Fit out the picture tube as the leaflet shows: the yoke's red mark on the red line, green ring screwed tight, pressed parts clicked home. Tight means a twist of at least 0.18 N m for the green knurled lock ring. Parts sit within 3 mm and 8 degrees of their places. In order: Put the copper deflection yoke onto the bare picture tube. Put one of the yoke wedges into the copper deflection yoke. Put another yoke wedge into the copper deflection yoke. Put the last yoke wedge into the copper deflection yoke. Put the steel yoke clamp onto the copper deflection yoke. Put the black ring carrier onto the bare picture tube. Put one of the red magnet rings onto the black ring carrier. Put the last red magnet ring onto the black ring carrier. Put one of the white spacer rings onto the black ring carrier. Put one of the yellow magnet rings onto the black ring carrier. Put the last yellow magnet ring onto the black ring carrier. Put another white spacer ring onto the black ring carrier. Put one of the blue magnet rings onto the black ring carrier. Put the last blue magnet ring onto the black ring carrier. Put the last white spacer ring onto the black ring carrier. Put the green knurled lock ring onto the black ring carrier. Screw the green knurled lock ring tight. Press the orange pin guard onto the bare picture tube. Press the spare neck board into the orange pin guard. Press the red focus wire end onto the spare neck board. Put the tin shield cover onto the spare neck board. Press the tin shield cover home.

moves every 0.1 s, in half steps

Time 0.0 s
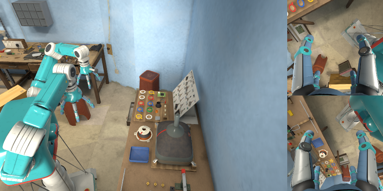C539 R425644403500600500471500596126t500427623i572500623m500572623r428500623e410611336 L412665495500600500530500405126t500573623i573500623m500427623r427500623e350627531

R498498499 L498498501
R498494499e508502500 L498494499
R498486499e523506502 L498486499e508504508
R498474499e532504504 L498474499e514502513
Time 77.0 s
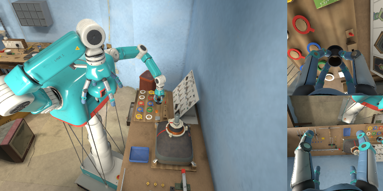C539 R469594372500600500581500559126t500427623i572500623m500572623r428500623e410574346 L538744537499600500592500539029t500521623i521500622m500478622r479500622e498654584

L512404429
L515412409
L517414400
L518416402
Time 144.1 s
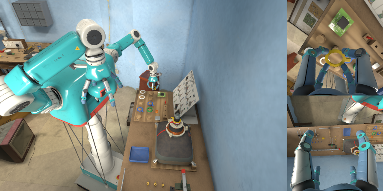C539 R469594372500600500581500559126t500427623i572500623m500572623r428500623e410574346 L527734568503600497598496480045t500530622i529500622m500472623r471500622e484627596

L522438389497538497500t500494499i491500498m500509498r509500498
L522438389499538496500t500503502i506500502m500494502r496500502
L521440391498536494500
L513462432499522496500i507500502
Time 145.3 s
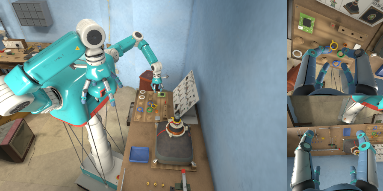C539 R469594372500600500581500559126t500427623i572500623m500572623r428500623e410574346 L533719540506600494586492450053t500533625i535500625m500467625r465500625e490630593

Lt500535501i553500493m500464501r447500493
Lt500535498i549500488m500464498r450500488
Lt500524496i533500487m500474496r466500487
Li517500491r485500491
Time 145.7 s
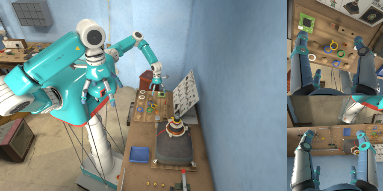C539 R469594372500600500581500559126t500427623i572500623m500572623r428500623e410574346 L533719540506600494586492450126t500570624i586500616m500430624r412500615e490630593

Li511500492r493500495
Lt500502499i508500493r495500496
L494504502503502503500
L477528506509508512500
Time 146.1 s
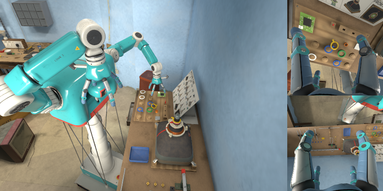C539 R469594372500600500581500559126t500427623i572500623m500572623r428500623e410574346 L532721541504600496586495449126t500573623i593500611m500428623r408500612e491631593

L458556513518512522500i502500498r497500497
L441580520525516533500r497500497
L438590523526518535500i502500498r497500497
L449584518520516530500i502500498r498500498
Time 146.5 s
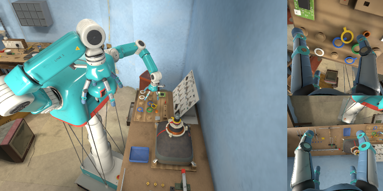C539 R469594372500600500581500559126t500427623i572500623m500572623r428500623e410574346 L519739545481597514577524440126t500573623i592500612m500428623r407500612e494646589

L466572511513510519500i502500498
L483560507506504509500i502500498
L495546503502502501500r496500496
L498524501
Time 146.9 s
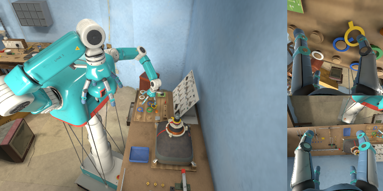C539 R469594372500600500581500559126t500427623i572500623m500572623r428500623e410574346 L516751546475595520573531439126t500573623i590500614m500428623r408500612e496657585

L498504501500500500500i504500497
hold
hold
L501510502i503500497
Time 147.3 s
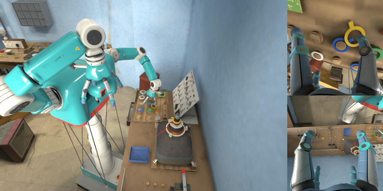C539 R469594372500600500581500559126t500427623i572500623m500572623r428500623e410574346 L516752546475595520573531439126t500573623i593500611m500428623r408500612e495658585

L499524502i503500497
L499526502i503500497
L502520501i502500498
L510510497
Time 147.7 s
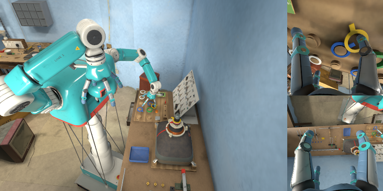C539 R469594372500600500581500559126t500427623i572500623m500572623r428500623e410574346 L516757547475595520573532439126t500573623i592500612m500428623r408500612e495662583

L515500496
L519498493i502500498
L519498495i504500496
L520496497i505500496
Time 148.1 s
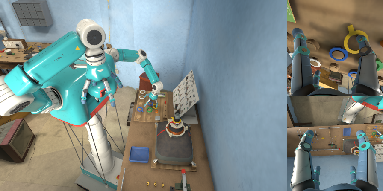C539 R469594372500600500581500559126t500427623i572500623m500572623r428500623e410574346 L521757546475595520573532439126t500573623i591500613m500428623r408500612e497663581

L519496501
L510498508
L504498515
L499498521
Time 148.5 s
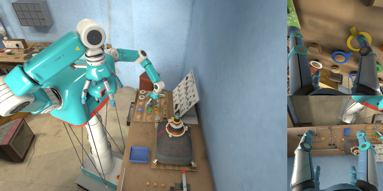C539 R469594372500600500581500559126t500427623i572500623m500572623r428500623e410574346 L523757548475595520573531439126t500573623i596500609m500428623r408500612e497663580

L497498521
L497498521
L497498521
L497498521
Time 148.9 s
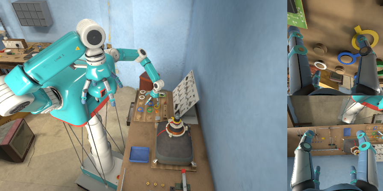C539 R469594372500600500581500559126t500427623i572500623m500572623r428500623e410574346 L523758552475595520573531439126t500573623i596500609m500428623r408500612e496661582

L497496519
L495486514
L496476507
L497468503
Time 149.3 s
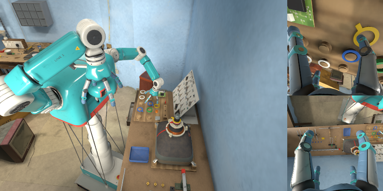C539 R469594372500600500581500559126t500427623i572500623m500572623r428500623e410574346 L522754555475595520573531439126t500573623i596500609m500428623r408500612e495658585

L498464501
L499476498
hold
hold
hold
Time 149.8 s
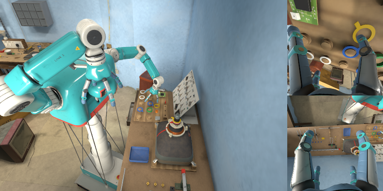C539 R469594372500600500581500559126t500427623i572500623m500572623r428500623e410574346 L522751555475595520573531439126t500573623i596500609m500428623r408500612e495655586

L510490499495506497500t500495500m500504500
L522486498490510492500t500487500m500512500
L528488495489512490500
L527492491489514490500t500489500m500511500
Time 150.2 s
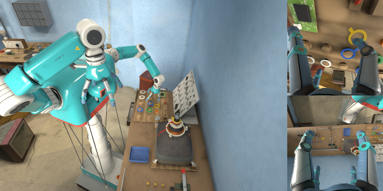C539 R469594372500600500581500559126t500427623i572500623m500572623r428500623e410574346 L527749554482597515569523432109t500561623i596500609m500439624r408500612e495653587

L528496489487514491500t500493500m500510500
L527502487487512491500t500495500m500511500
L525506485489512490500t500495500m500511500
L523506484491512490500t500495500m500511500
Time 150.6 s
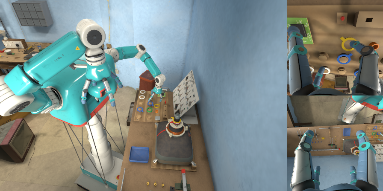C539 R469594372500600500581500559126t500427623i572500623m500572623r428500623e410574346 L533750550490599508563512424090t500554623i596500609m500450624r408500612e495654586

L523506484491512490500t500493500m500511497
L525506485491512490500t500492500m500511494
L525508485491512490500t500492500m500512490
L523506486492512492500t500492498m500512490
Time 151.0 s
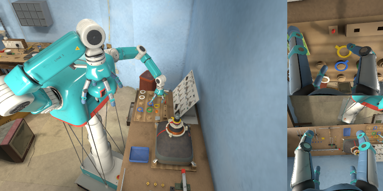C539 R469594372500600500581500559126t500427623i572500623m500572623r428500623e410574346 L539752547497600502557503418067t500545623i596500609m500465616r408500612e495656585

L512502491495508495500t500493496m500511493
L503498497t500491493m500511496
Lt500488490m500510499
Lt500488492m500506500
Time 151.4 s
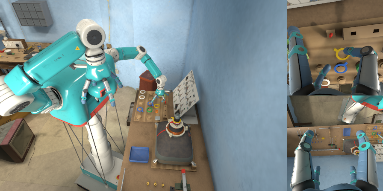C539 R469594372500600500581500559126t500427623i572500623m500572623r428500623e410574346 L540752546499600500555501416043t500533615i596500609m500477611r408500612e496657585

Lt500491495m500505500
Lt500494498m500505500
Lt500495499
Lt500495500
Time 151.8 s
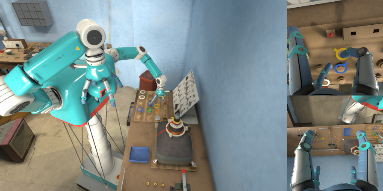C539 R469594372500600500581500559126t500427623i572500623m500572623r428500623e410574346 L540752546499600500555501416029t500524611i596500609m500482612r408500612e496656585

Lt500494500
Lt500495500
Lt500495500
L498512501t500499499i499500500m500504498r497500497
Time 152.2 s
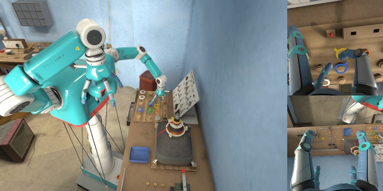C539 R469594372500600500581500559126t500427623i572500623m500572623r428500623e410574346 L540752546499600500555501416022t500518611i596500609m500483611r408500612e496656585

L498532501i500500499m500501500r496500497
L498540501t500499500i501500499r498500498
L498536501i503500497m500499500
L498528501i503500497m500499500r497500497
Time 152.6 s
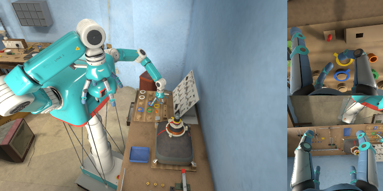C539 R469594372500600500581500559126t500427623i572500623m500572623r428500623e410574346 L540761546499600500555501416020t500518611i594500611m500484611r408500612e496662582

L498522501i503500497r498500498
L498520501i502500498r498500498
L500518500i502500498
L500510500
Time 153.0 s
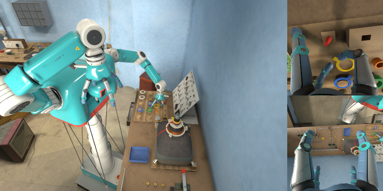C539 R469594372500600500581500559126t500427623i572500623m500572623r428500623e410574346 L540766546499600500555501416021t500517611i593500612m500483611r410500614e496666581

L500502500i502500498
Li502500498r496500497
Li502500498
Li502500498
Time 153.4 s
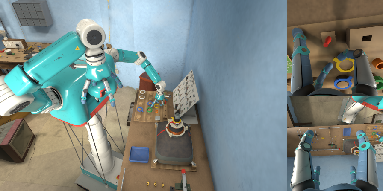C539 R469594372500600500581500559126t500427623i572500623m500572623r428500623e410574346 L540766546499600500555501416021t500517611i591500613m500483611r408500612e496666580

Li502500498r497500497
Lr497500497
Lr497500497
L498500501r498500498
hold
Li505500496
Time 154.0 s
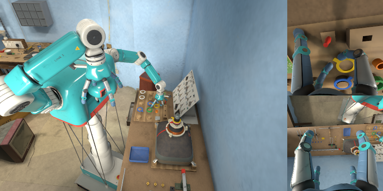C539 R469594372500600500581500559126t500427623i572500623m500572623r428500623e410574346 L540766546499600500555501416021t500517611i590500613m500483611r408500612e496666580

L500498500r498500498
Li505500496r496500496
Li504500496
Li502500498
Lt500498500m500501500
Lt500495500m500505500
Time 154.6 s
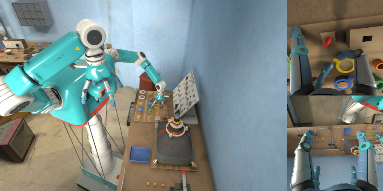C539 R469594372500600500581500559126t500427623i572500623m500572623r428500623e410574346 L540766546499600500555501416020t500517611i594500610m500483611r408500612e496666580

Lt500495500
Lt500495500m500505500
Lt500495500m500505500
Lt500495500m500505500
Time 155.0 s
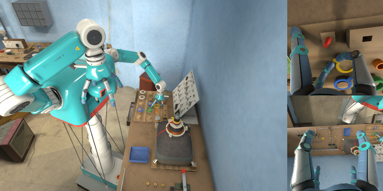C539 R469594372500600500581500559126t500427623i572500623m500572623r428500623e410574346 L540766546499600500555501416009t500511611i594500611m500488611r408500612e496666580

Lt500495500m500505500
Lt500495500m500505500
Lt500498498m500503497
Lt500496496i499500500m500507494r498500498
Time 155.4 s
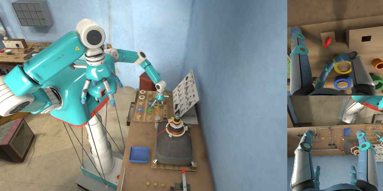C539 R469594372500600500581500559126t500427623i572500623m500572623r428500623e410574346 L540766546499600500555501416004t500508613i594500611m500490613r408500612e496666580

Li497500502r501500501
Lt500495497i496500503m500508495r503500502
Li497500502r503500502
L498500501
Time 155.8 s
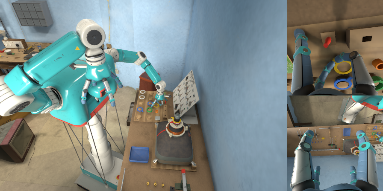C539 R469594372500600500581500559126t500427623i572500623m500572623r428500623e410574346 L540766546499600500555501416005t500508612i589500614m500490612r411500614e496666580

Li498500501r505500503
hold
Lr506500504
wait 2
L501492502
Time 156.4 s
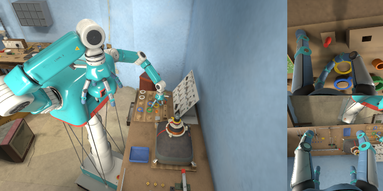C539 R469594372500600500581500559126t500427623i572500623m500572623r428500623e410574346 L540766546499600500555501416005t500508612i588500615m500490612r413500616e496666580

L501486502
L502484501
L502482501
L502480499
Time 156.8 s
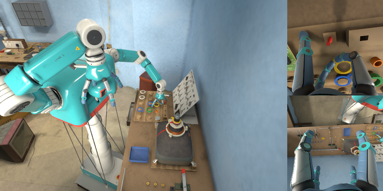C539 R469594372500600500581500559126t500427623i572500623m500572623r428500623e410574346 L540763546499600500555501416005t500508612i584500618m500490612r417500618e496664581

L500480500
L500480500
L498480501
L498480501
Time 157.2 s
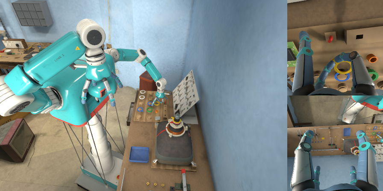C539 R469594372500600500581500559126t500427623i572500623m500572623r428500623e410574346 L540759546499600500555501416005t500508612i584500618m500490612r417500619e496662583

L498480501
L501480502
L500482500
hold
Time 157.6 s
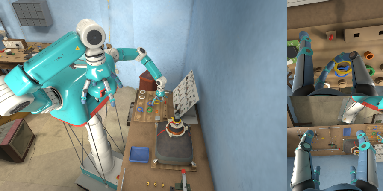C539 R469594372500600500581500559126t500427623i572500623m500572623r428500623e410574346 L540755546499600500555501416005t500508612i584500618m500490612r417500619e496659584

hold
hold
L488492511498528501500
L479486522498556501500
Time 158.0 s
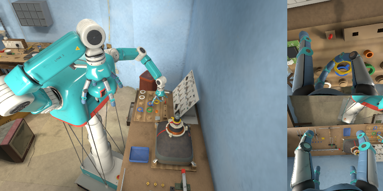C539 R469594372500600500581500559126t500427623i572500623m500572623r428500623e410574346 L540755547499600500547500412005t500508612i584500618m500490612r417500619e495658585

L474486527500566500500
L474488526500566500500
L476492525498566501500
L476496525498566501500
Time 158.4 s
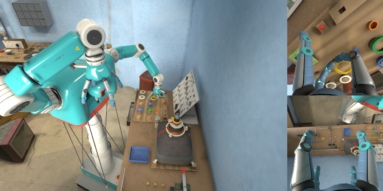C539 R469594372500600500581500559126t500427623i572500623m500572623r428500623e410574346 L534753553499600500499500400005t500508612i583500618m500490612r417500619e493652589

L476500525498566501500
L476504527500564500500
L476512525500560500500
L479518522498556501500
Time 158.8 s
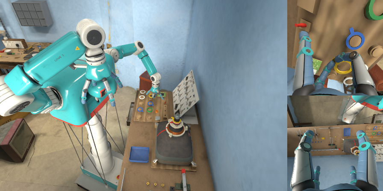C539 R469594372500600500581500559126t500427623i572500623m500572623r428500623e410574346 L529754558499600500452500412005t500508612i583500618m500490612r417500619e491648591

L487524514500536500500
L493526506500516500500
L498516501
hold
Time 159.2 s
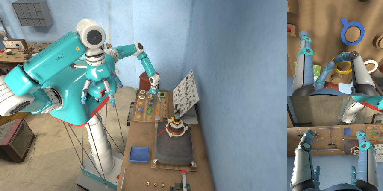C539 R469594372500600500581500559126t500427623i572500623m500572623r428500623e410574346 L527759560499600500438499422005t500508612i583500618m500490612r417500619e490651591

hold
hold
L500500500
L500504500
L500506500
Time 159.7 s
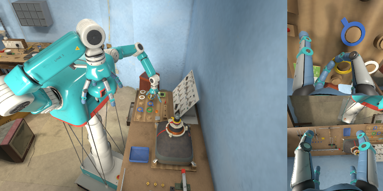C539 R469594372500600500581500559126t500427623i572500623m500572623r428500623e410574346 L527760560499600500438499422005t500508612i583500618m500490612r417500619e490652591

L498504501
L498504501
L498506501
L500506500
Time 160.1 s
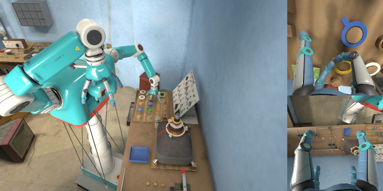C539 R469594372500600500581500559126t500427623i572500623m500572623r428500623e410574346 L527762560499600500438499422005t500508612i583500618m500490612r417500619e490653590

L500504500
L500502500
hold
hold
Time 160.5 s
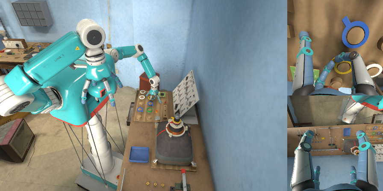C539 R469594372500600500581500559126t500427623i572500623m500572623r428500623e410574346 L527763560499600500438499422005t500508612i583500618m500490612r417500619e490654590

hold
Lt500498498i502500499m500504497
Lt500500499i501500500m500501500
Lt500502500m500498500
Lt500503500m500497500
Lt500505500m500495500r499500499
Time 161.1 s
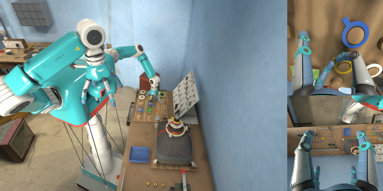C539 R469594372500600500581500559126t500427623i572500623m500572623r428500623e410574346 L527763560499600500438499422007t500510612i584500618m500489612r417500619e490654590

Lt500507500i506500496m500494500r493500495
Lt500505499i508500494m500496499r490500493
Li510500492r489500492
Li507500494r492500494
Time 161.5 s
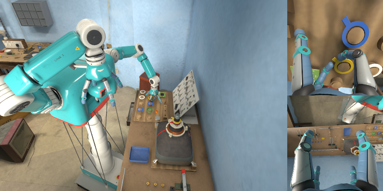C539 R469594372500600500581500559126t500427623i572500623m500572623r428500623e410574346 L527763560499600500438499422018t500516611i589500614m500484611r409500613e490654590

Li506500495r495500496
L498488501
L497468503i506500495r499500499
L490454509i503500497
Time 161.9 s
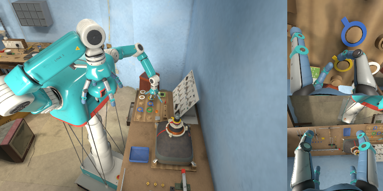C539 R469594372500600500581500559126t500427623i572500623m500572623r428500623e410574346 L527760560499600500438499422018t500516611i594500611m500484611r404500609e490652591

L479450516i502500498
L473452522
L471454524
L479468516
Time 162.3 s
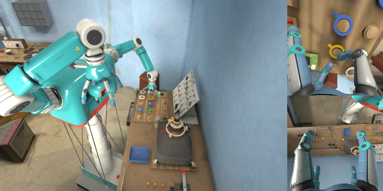C539 R469594372500600500581500559126t500427623i572500623m500572623r428500623e410574346 L522750565499600500438499422018t500516611i596500609m500484611r404500609e487640595

L489486507
hold
hold
hold
Lt500502502i499500501m500498502r501500501
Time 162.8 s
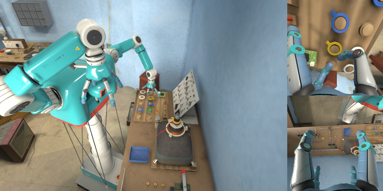C539 R469594372500600500581500559126t500427623i572500623m500572623r428500623e410574346 L521748565499600500438499422019t500516611i596500609m500484611r404500609e487638595

Lt500514510i494500505m500486510r506500505
Lt500533515i485500510m500465515r514500510
Lt500549511i480500513m500451511r520500513
Lt500543503i482500511m500455503r518500511
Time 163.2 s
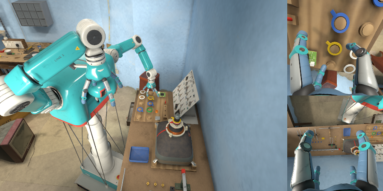C539 R469594372500600500581500559126t500427623i572500623m500572623r428500623e410574346 L521748565499600500438499422093t500554627i582500619m500448627r418500619e487638595

Lt500528497i488500506r512500506
hold
hold
Lr501500500
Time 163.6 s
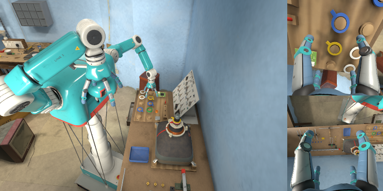C539 R469594372500600500581500559126t500427623i572500623m500572623r428500623e410574346 L521748565499600500438499422126t500573623i573500623m500428624r427500623e487638595

L501496502500486500500t500490500i492500500m500508499r509500500
L502494501500460500500t500487500i488500500m500511499r512500500
L502498501502444499500i488500500m500511500r511500500
L500508500502438499500t500492499i489500499m500510499r510500499
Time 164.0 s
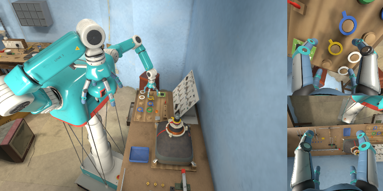C539 R469594372500600500581500559126t500427623i572500623m500572623r428500623e410574346 L521748565499600500465500406108t500560623i561500623m500439623r439500623e486638595

L498516501500438500500t500494500i489500500m500511500r511500500
L498518501500438500500t500495500i488500500m500511500r511500500
L500520500502438499500t500495500i488500500m500512500r512500500
L498520501502438499500t500494500i488500500m500512500r512500500
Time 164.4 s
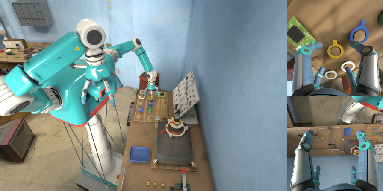C539 R469594372500600500581500559126t500427623i572500623m500572623r428500623e410574346 L521753565499600500512500401089t500554623i547500623m500452623r452500623e486643595

L498514501500452500500t500493500i490500500m500511500r511500500
L500504500500478500500t500492500i495500500m500505500r505500500
Lt500491500i496500500m500505500r505500500
Lt500491500
